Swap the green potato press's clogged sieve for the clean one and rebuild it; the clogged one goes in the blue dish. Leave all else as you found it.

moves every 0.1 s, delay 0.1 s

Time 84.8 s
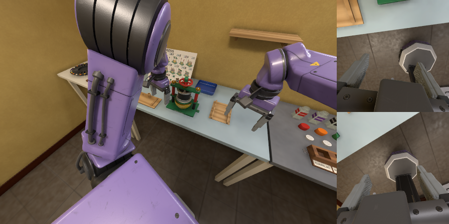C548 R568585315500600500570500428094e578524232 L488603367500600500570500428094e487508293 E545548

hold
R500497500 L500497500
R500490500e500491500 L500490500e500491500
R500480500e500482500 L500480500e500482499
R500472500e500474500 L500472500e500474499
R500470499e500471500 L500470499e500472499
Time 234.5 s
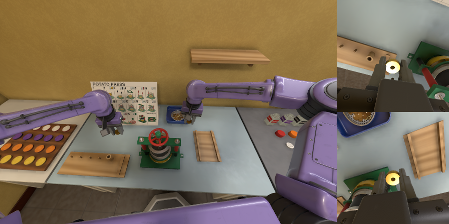C549 R527621339500600500597500478027e596543296 L437621324500600500599500511029e378551265 E494549

R475464453500525500500e489465482 L548464482499475500500
R468480448500525500500e482468486 L556480480499476500500
R463491445500524500500e476470490 L561491479500476499500
R465497450499521500500e475474493 L556497481500479499500
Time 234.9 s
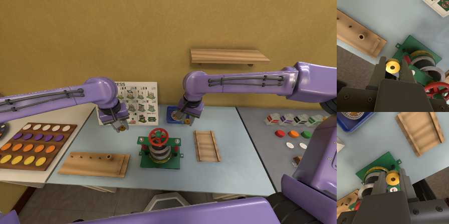C549 R519606323500600501587500450027e592529289 L453606318499600500591501541029e388537268 E494549

R472500459499517500500e478480494 L545499485500483499500
R481500473499511501500 L530500489500489499500
R490500485
L507500498
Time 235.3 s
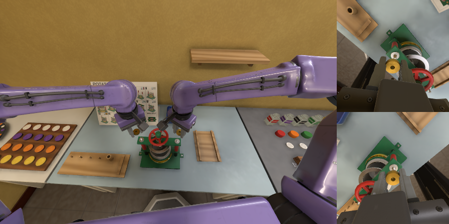C549 R511606311501600500577500436027e586525288 L466606313499600500583501556029e395532272 E494549

R499500498500501500500
hold
R500500500
R500501500 L500501500
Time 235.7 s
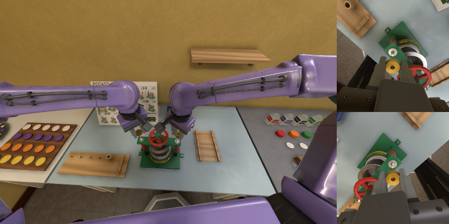C549 R509606310500600500575500434027e586524287 L468606312500600500582500557029e396531272 E494549

R500507500 L500506500
R500513500 L499513500
R500519500500500499500 L499518500
R500520500 L499520500
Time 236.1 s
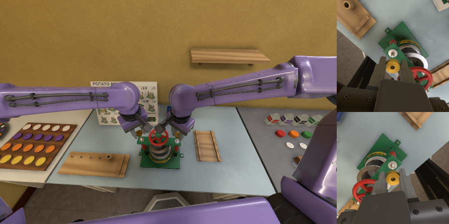C549 R509608310500600500575500434027e585524288 L467608312500600500582500558029e396532272 E494549

R500518500 L500518500
R500516500e498506508 L500516500
R500513500 L500513500e500507506
R500512500 L500512499e499507505
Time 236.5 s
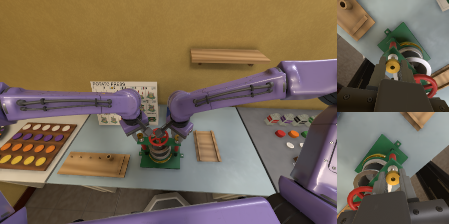C549 R509615310501600500575499434027e583525290 L467614312500600500582500558029e397534274 E494549

R500511500 L500511499e499507505
R500509500500500500512 L500509499
R500506499500498500500 L500506500500502500500
R500503499500494500500 L500503500500506500500
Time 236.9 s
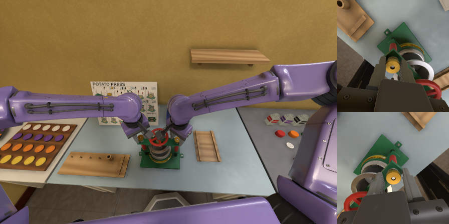C549 R509618310501600500575500434039e583527292 L467618312500600500582500557029e397536276 E494549

R500501500500481500500 L500501500500519500500
R500500500500466500500e509515508 L500500500500534500500e494513504
R500500500500448500500 L500500500500552500500
R500500500499436500500e515528514 L500500500500564500500e489525507
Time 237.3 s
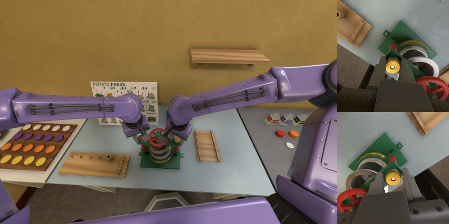C549 R509619310501600500588500453039e584529293 L467619312500600500593500537029e396537277 E494549

R500500500500429500500 L500500500500571500500
R500500500499426500500e513531514 L500500500500574500500e490528507
R500500500500425500500 L500500500500575500500
R500500500499425500500e510531511 L500500500500575500500e492527506
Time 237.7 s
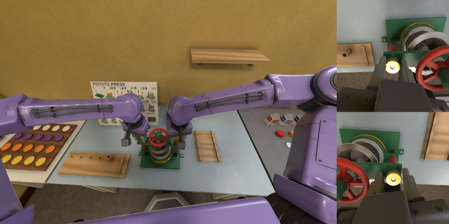C549 R509619310500600500592500539039e589540299 L467619312500600500588500452029e392547279 E494549

R500500500500425500500 L500500500500575500500
R500500500500425500500e507529510 L500500500500575500500e494526504
R500500500500425500500 L500500500500575500500
R500500500500425500500e505528508 L500500500500575500500e496526505
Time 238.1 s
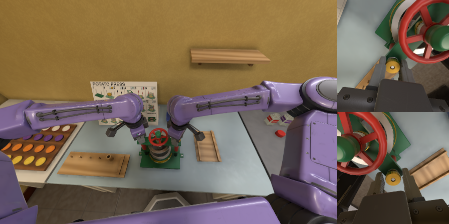C549 R509618310500600500543500590039e591547301 L467618312500600500533500406029e390553280 E494549

R500500500500426499500 L500500500500575500500
R500500499500425499500e503528507 L500500500500575500500e497526504
R500500499500425499500 L500500500500575500500
R500500499499425500500e502528505 L500500500500575500500e498525503
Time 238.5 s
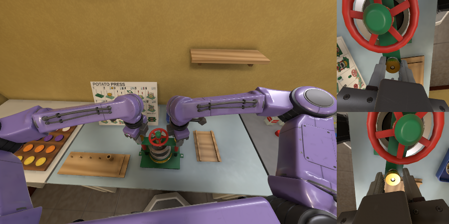C549 R509619310501600500452500588039e593558304 L467619312500600500443500418029e389563282 E494549

R500500500499425500500 L500500500500575500500
R500500500499425500500e501527504 L500500500500575500500e500525502
R500500500500425500500 L500499500500575500500
R500500500500425500500e499528503 L500499500500575500500e502525502
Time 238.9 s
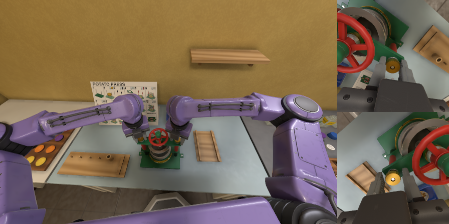C549 R509618310500600500406501533039e593563305 L467619312500600500403500477029e389569283 E494549

R500500500500425500500 L500499500500575500500
R500500500500426500500e497528502 L500499500500574500500e504526502
R500500500500431500500 L500499500500570500500
R500500499500440500500 L500499500500561500500
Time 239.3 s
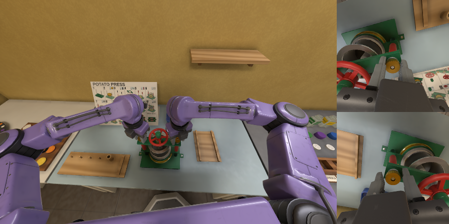C549 R509619310500600500412500452039e593572305 L467619312500600500417500556029e390577283 E494549

R500500499500459500500 L500499500500542500500
R500500499500478500500
R499500500500492500500
hold
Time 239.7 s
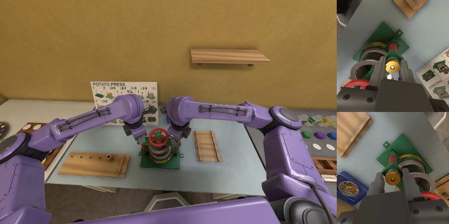C549 R509619310500600500442500418039e592577306 L467619312500600500451500587029e390582283 E494549

hold
hold
R500500500500502500481 L500500500500498500510e500501500
R500500500500506500500 L500500500500494500500e500501500
R500501500500519500500e500497500 L500500500500481500500
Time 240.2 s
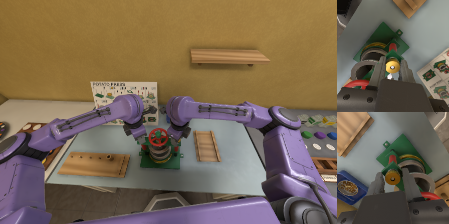C549 R509619310500600500442500418037e592577306 L467619312500600500451500587029e390582283 E494549

R500501499500534500500 L500500499500466500500
R500500499500552500500e502485499 L499500499500449500500e497484499
R500500499500564500500 L499500500500436500500
R500500499500571500490e503475498 L499500500500429500500e497476500
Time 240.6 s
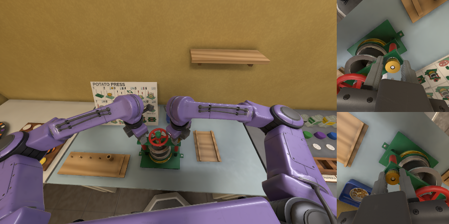C549 R509619310500600500420500439027e592575306 L467619312500600500427500569039e390579283 E494549

R500500499500574500500 L500499500500426500500
R500500499500575500500e501475497 L500499500500425500500e499476499
R500500499500575500500 L500499500500425500500
R499500499500575500500e499476497 L499500500500425500500e501480498
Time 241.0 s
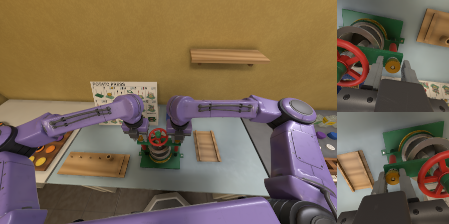C549 R509619310500600500401500515027e593566305 L467619312500600500400500495039e389571283 E494549

R499500499501575500500 L499500500500425500500
R499500499501575500500e497476496 L499500499500425500500e500478497
R499500499500575500500 L499500499500425500500
R499500499500575500500e497476495 L499499499500425500500e502477496
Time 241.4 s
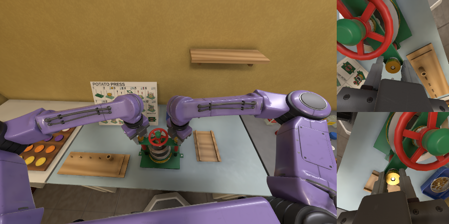C549 R509619310500600500445500584027e592558304 L467619312500600500437500423039e389564282 E494549

R499500499500576500500 L500499500500425500500
R499500500500576500500e495475494 L500499500500425500500e504478496
R498500500500575500500 L499500501500425500500
R499500500501575500500e493475492 L499500500500425500500e505477495
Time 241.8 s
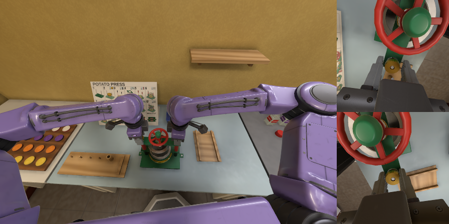C549 R510619310500600500526500597027e591550302 L467619312500600500515500401039e390556281 E494549

R499500500501575500500 L499500500500425500500
R499500500501575500500e491473490 L500500500500425500500e507476495
R499500500501575500500 L500500500500425500500
R499500501501575500500e489472489 L500500500500425500500e508476494
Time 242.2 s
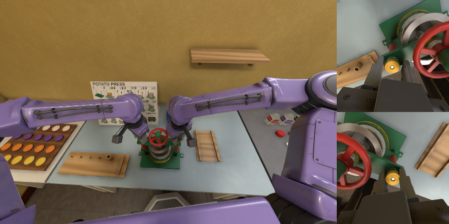C549 R509619310500600500589500546027e589541299 L467619312500600500584500445039e392548279 E494549

R499500501501574500500 L499500500500426500500
R499500501501569500500e487474487 L499499500500431500500e509477493
R500500501501561500512 L499499501501440500481
R500500501501540500500 L500500501500460500500
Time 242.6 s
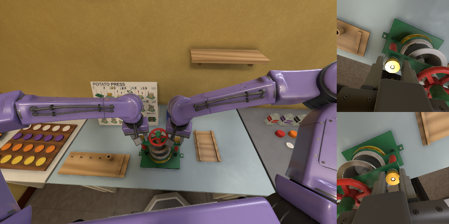C549 R509619310500600500594500466027e585532295 L467619312500600500597500524039e395540278 E494549

R500500500500517500500 L500501501500484500500
R500500500500489500500e503506504 L499501501500511500500e496507502
R500500500500467499500 L499501501500532500500
R500500501500448499500e512523512 L499501501500552500500e489522506
